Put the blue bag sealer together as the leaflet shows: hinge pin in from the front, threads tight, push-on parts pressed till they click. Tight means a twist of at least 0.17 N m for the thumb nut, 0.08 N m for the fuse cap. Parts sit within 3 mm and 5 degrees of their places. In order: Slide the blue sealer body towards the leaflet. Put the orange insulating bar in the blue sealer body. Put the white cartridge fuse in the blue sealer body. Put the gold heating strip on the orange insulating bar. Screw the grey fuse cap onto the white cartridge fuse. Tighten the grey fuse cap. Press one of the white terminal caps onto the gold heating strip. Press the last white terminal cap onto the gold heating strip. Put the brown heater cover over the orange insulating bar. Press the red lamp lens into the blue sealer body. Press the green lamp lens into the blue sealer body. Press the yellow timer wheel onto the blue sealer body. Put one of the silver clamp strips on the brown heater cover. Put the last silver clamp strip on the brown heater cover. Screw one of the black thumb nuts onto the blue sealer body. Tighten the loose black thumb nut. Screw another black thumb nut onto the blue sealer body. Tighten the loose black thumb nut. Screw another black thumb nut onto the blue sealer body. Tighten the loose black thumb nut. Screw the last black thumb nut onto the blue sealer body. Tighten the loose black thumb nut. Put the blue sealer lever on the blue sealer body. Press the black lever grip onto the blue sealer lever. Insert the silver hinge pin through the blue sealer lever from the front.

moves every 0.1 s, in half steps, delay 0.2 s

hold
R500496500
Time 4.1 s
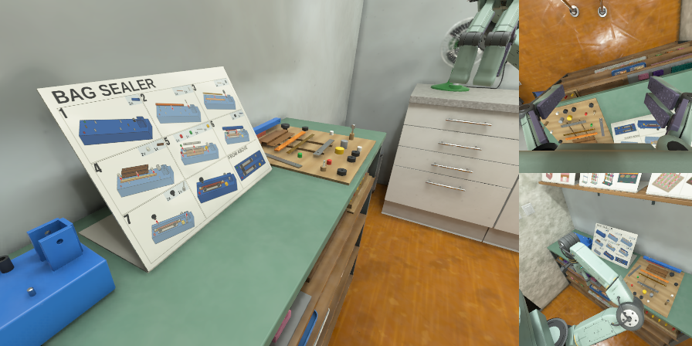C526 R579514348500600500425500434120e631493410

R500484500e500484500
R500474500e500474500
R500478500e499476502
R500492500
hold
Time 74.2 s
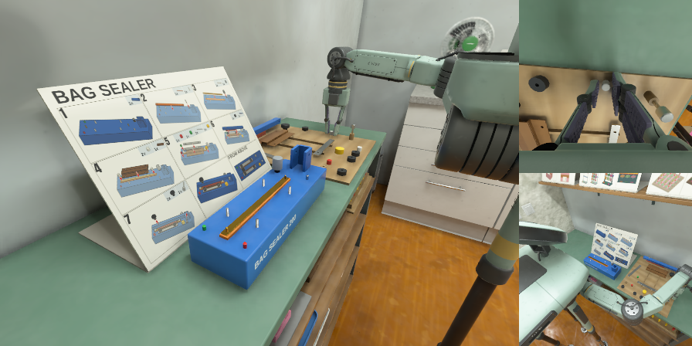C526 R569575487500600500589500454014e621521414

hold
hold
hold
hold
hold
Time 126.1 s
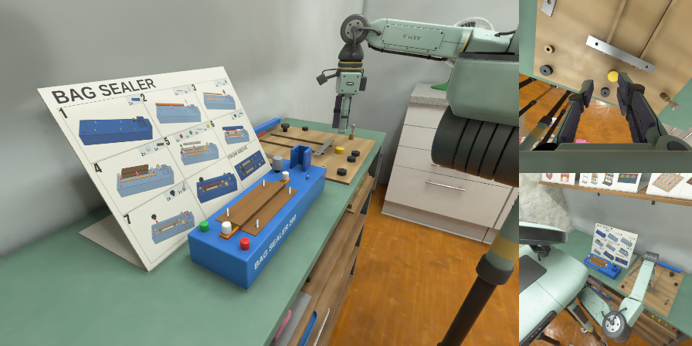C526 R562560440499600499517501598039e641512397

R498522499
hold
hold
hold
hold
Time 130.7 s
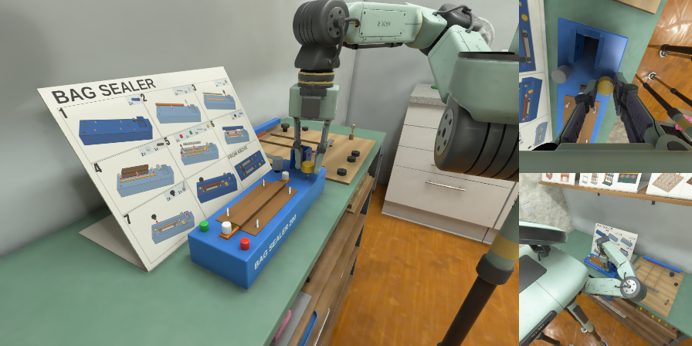C526 R525557373500600500595500470025e605498414

hold
R500508500
R500516500502500499500
R501516498
R500514500
R500508500
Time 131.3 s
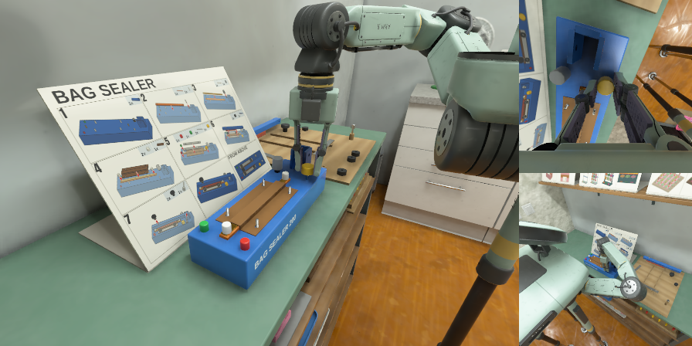C526 R525559373501600501595499470025e604498415

hold
R500500500
hold
hold
R500510500
R500518500
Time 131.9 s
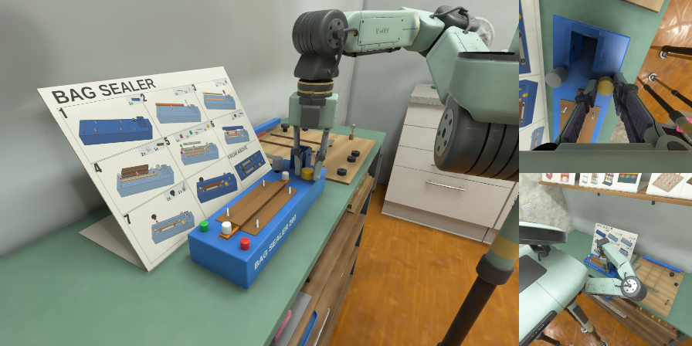C526 R525560373501600501595499470025e604498415

R500522500
R500524500
R500524500
hold
R500516500
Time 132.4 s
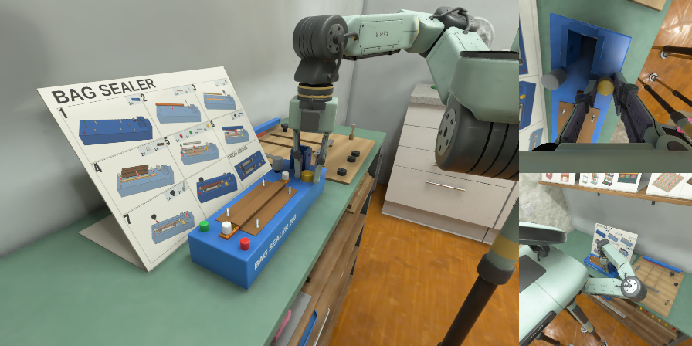C526 R525562373501600501595500470026e604499415

R500506500
R500498500
R500492500
R500490500
hold
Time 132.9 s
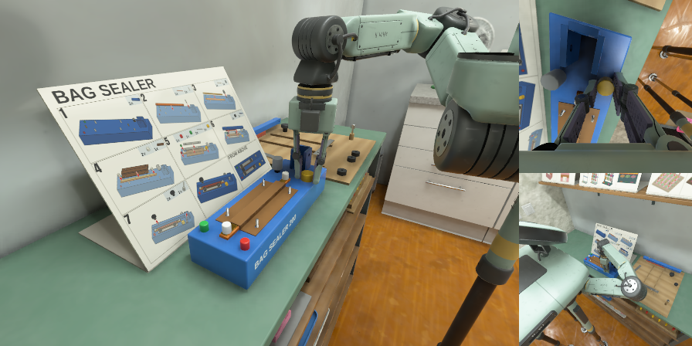C526 R525562373501600501595499470025e604499415

hold
R500494500
R500500500500500500510
hold
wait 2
R500498500
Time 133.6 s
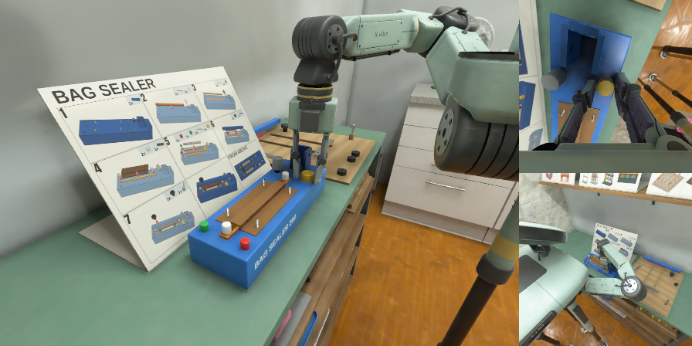C526 R525562373501600501595499470036e604499415

R500486500
R501470502500498500500
R505444512500488500500
R511428526500472500491e521512498
R518440547500448500500e527542508
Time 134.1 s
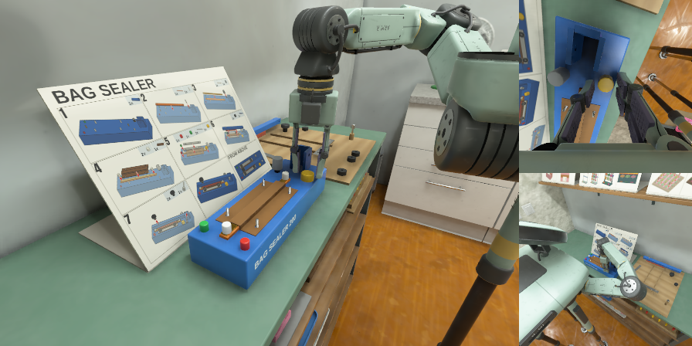C526 R525556374501600501596500473036e605497414

R526466563500430500500e539548502
R530486573500422500500e556528486
R530496571501420498500e556510478
R530502573501420498500e553504475
R529504575500418500500e549500472
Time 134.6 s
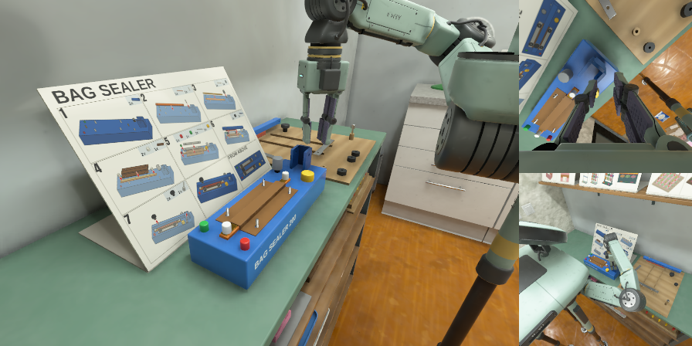C526 R532547389499600501595500532027e617505412

R530504573502420501500e545496471
R530504573502418501500e537504477
R528508572502418501500e530506481
R526510572500420500500e523502484
R526514572502420499500e518504488
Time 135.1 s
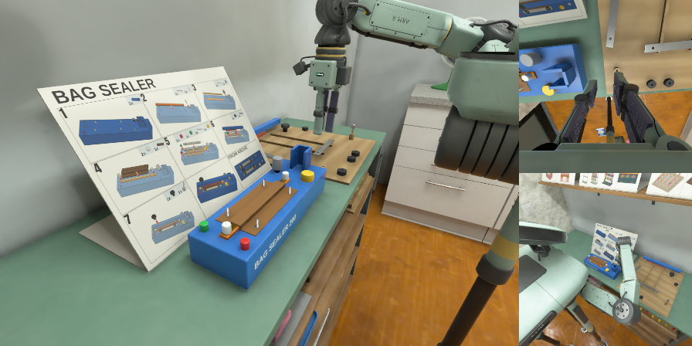C526 R539548409499600500549501587027e628506406

R526516572502420499500e516498488
R527516574502420499500e512506493
R528516572500418500500e508500494
R524516569500420500500e504510501
R525516573502418499500e501516504
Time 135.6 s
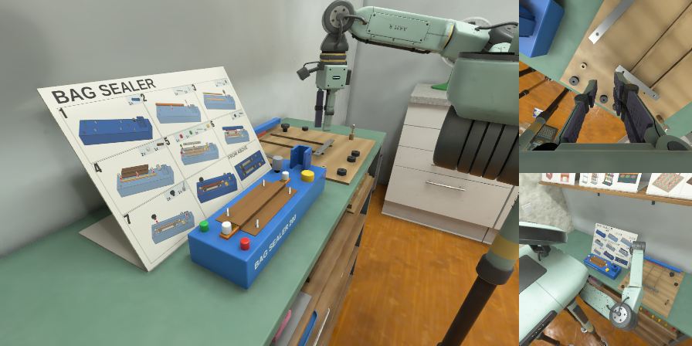C526 R546552428499600499479501598027e632507404

R526518572502420499500e499506502
R524522569502422499500e499508504
R518536555502438501500e500526508
R513552541502454501500
R507552521502474499500
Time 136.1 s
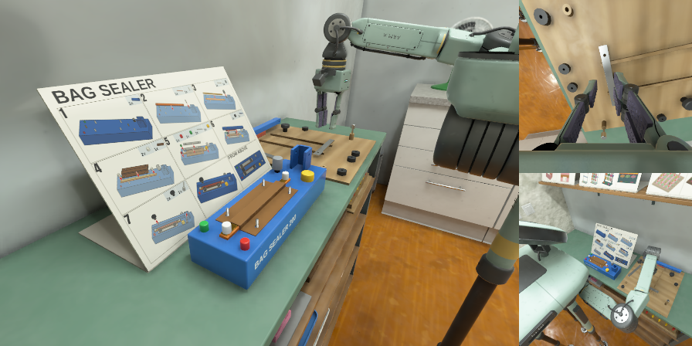C526 R552558446500600499422500562027e631511405

R502538507
R500522500
hold
hold
hold
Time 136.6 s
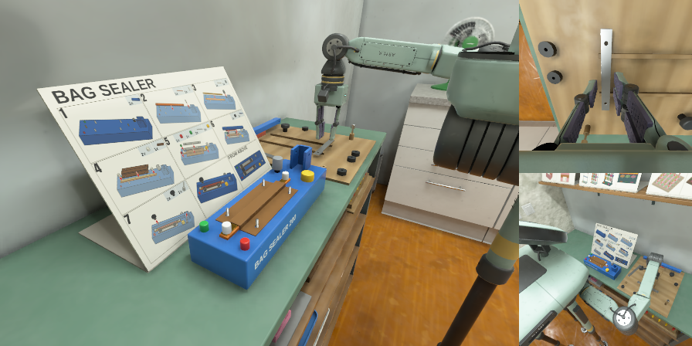C526 R553567449501600500415500553026e632516406

hold
R498514499499500502500
R498530499
R498538499
R500534500
R500520500
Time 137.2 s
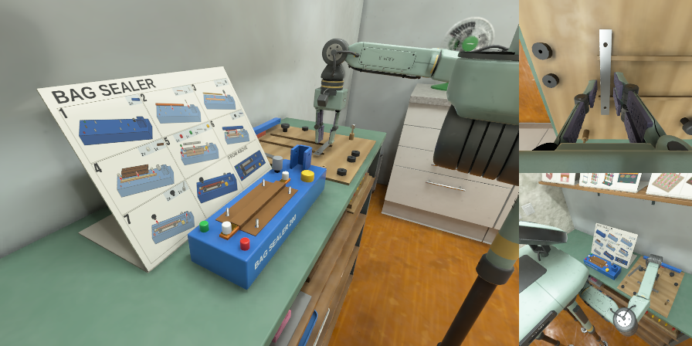C526 R553571448500600500415500553026e632519406

R500508500
hold
R500500500500500500473
hold
hold
hold
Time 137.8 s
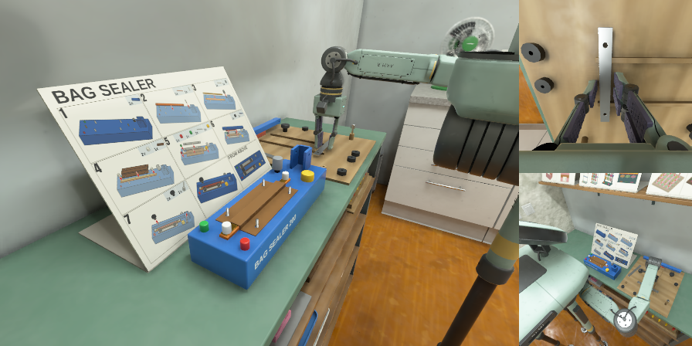C526 R553574448500600500415500553025e633520406

hold
hold
hold
hold
hold
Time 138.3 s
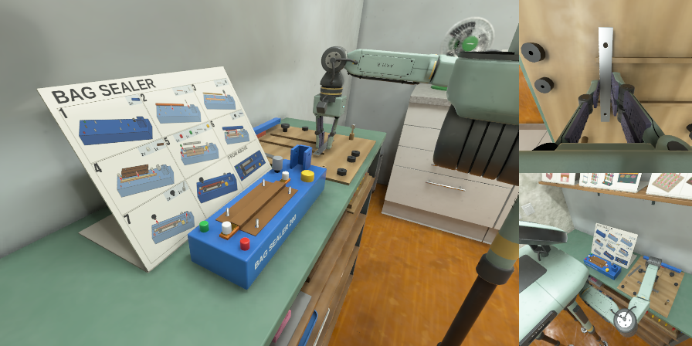C526 R553574448500600500415500553017e633520406

hold
R500484500
R500464500
R497434497
R491414487
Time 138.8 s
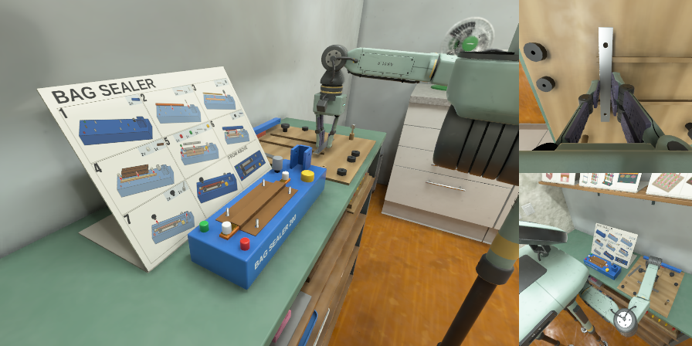C526 R553571448500600500415500553017e632519406

R473410463
R455424438
R434446415
R427466403
R421474395
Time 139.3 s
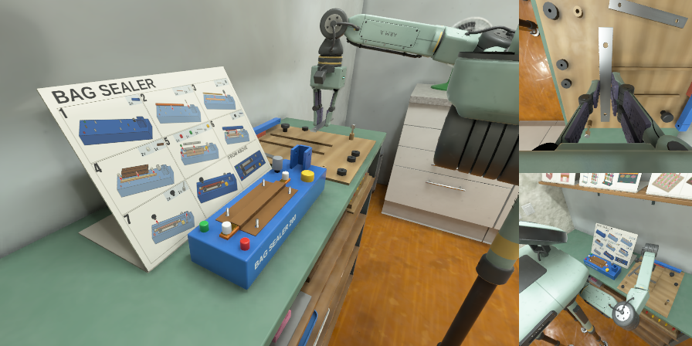C526 R544551437500600501415499553017e628507407

R422476393
R425482390
R429488391
R430492387
R432496386e420486526
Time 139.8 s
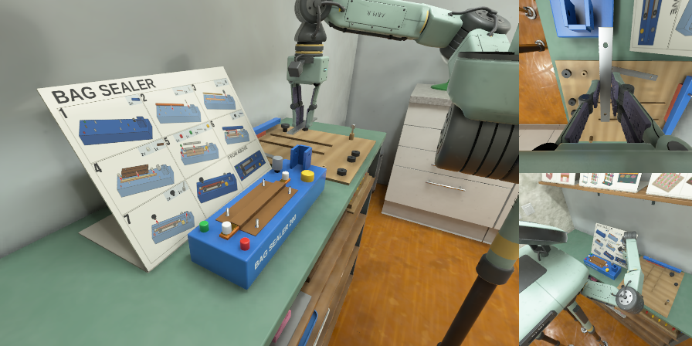C526 R524545408500600501415500553017e613498411

R435500384e407496528
R435502384e392508530
R433500382e382500521
R433500382e369508515
R435500384e368500503
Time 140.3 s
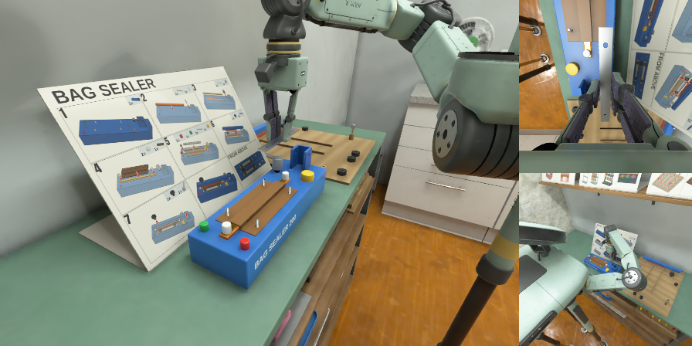C526 R507545378500600501415500553017e587495417

R437508389498498501500e366514498
R453530414e395522496
R471552446
R486554475
R495540495
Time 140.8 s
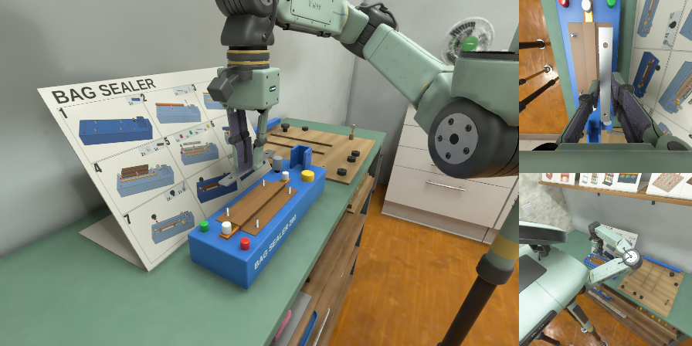C526 R494551353500600500415500552017e558498416

R498522501
R499508502
hold
hold
hold
R502508501
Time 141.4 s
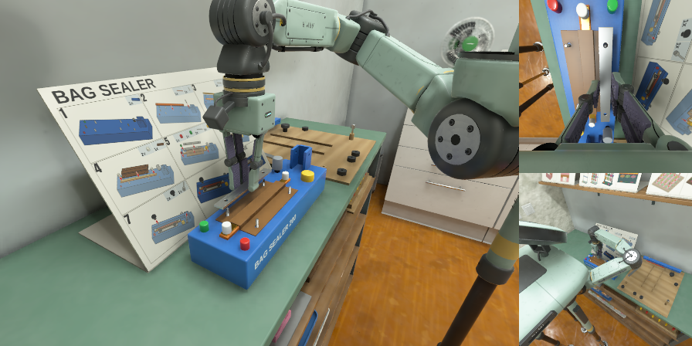C526 R493556353500600500415500552017e557500417

R504516501
R502518501
R499514502
R500510500
hold
hold
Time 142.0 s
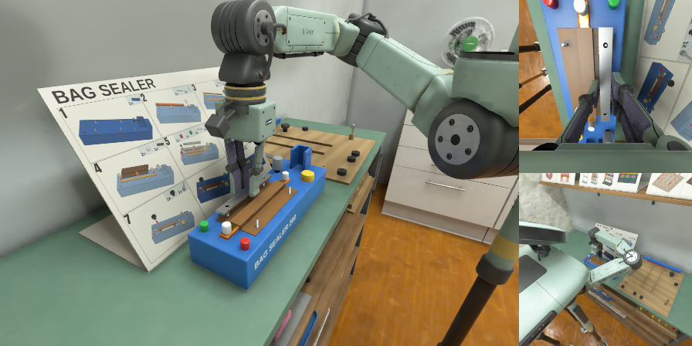C526 R494560353500600500415500552017e557502417

hold
R500502500
hold
R500502500
R500502500500500500510
R500502500500500500507
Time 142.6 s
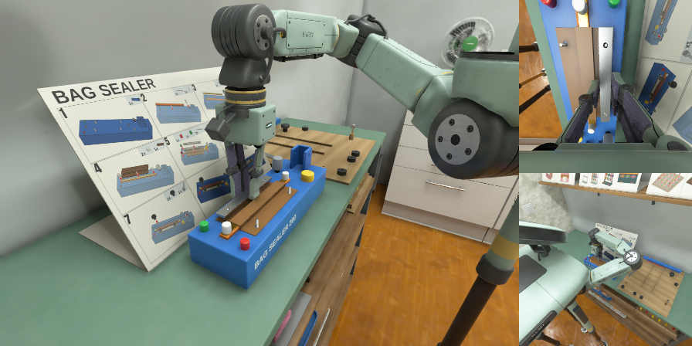C526 R494561353500600500415500552017e557502417

hold
hold
R502498501
R502486501
R501466504
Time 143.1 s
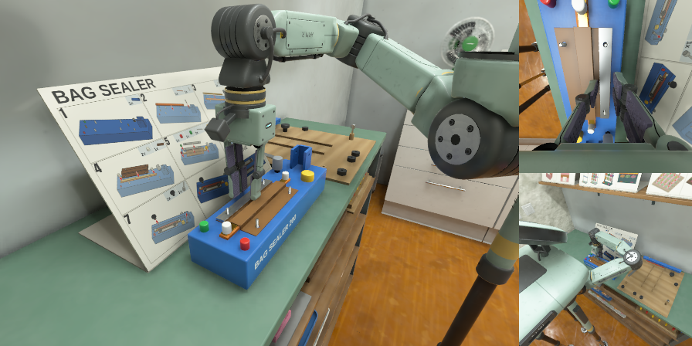C526 R494560353500600500415500552024e557502417

R503440519500492500500
R510426540500480500503
R518442576500460500500
R525464611500444500500e578528520
R529484628501438498500e591526517
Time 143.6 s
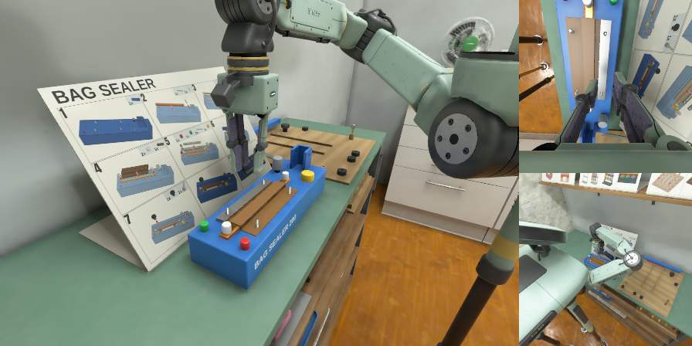C526 R496547361499600500408499539027e564501419

R531492629501436498500e592510507
R532498631501434498500e590494496
R531500635502432501500e581498493
R531506633502434501500e569500492
R530512633502434501500e557498491
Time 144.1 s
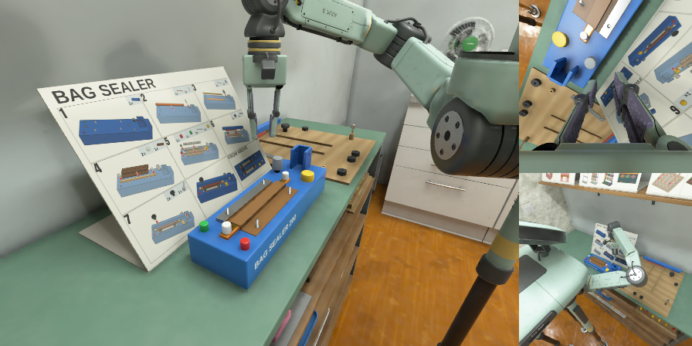C526 R503544395500600499402499482027e588504420

R529522628502436499500e543504493
R529532620502438499500e531524500
R522550593502452501500
R515566566502466501500
R508574538502480501500
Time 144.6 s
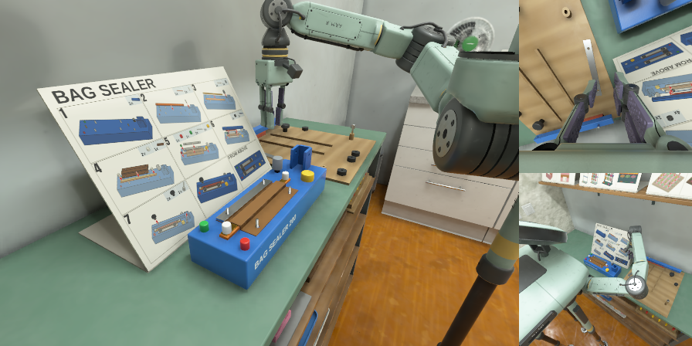C526 R510551426500600499425499434027e598509420

R503570518
R501558504502498501500
R500544500
R498522499
R500508500
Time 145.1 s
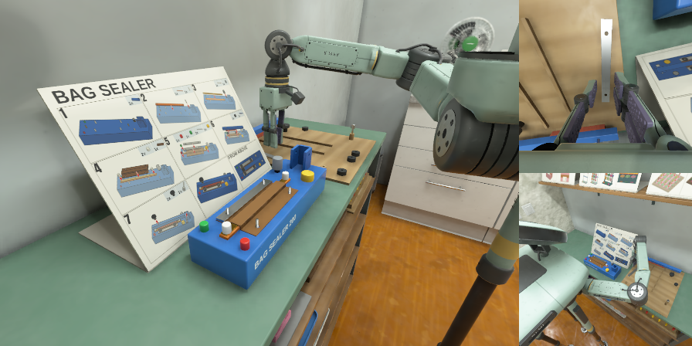C526 R511567431500600499432499427027e600519421

hold
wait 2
R498514499
R499530498502500499500
R499538498
R500534500
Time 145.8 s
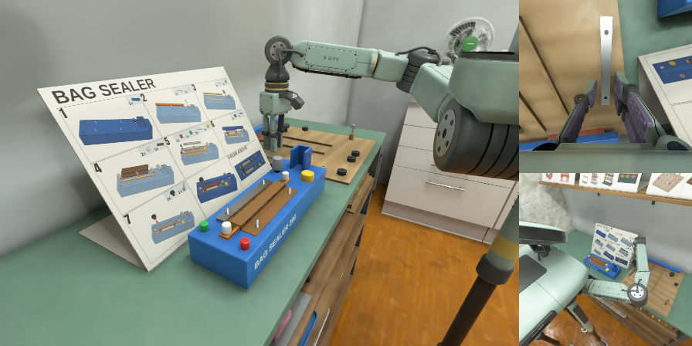C526 R511570431500600500432500427027e600520422

R500522500
hold
hold
R500500500500500500473
hold
